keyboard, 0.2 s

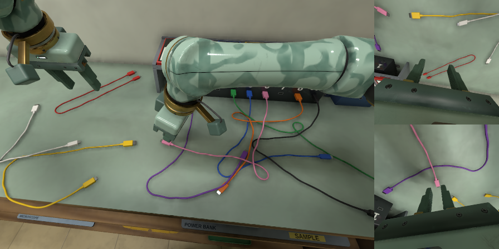R -40 350 252, -23 97 11, -42 1 -91, 22. L -244 258 325, 3 97 26, -100 0 10, 55. Base. Head 6 52. Camera 1230, 0 78 62, 100 0 0

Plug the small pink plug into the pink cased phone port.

R> a2 f2
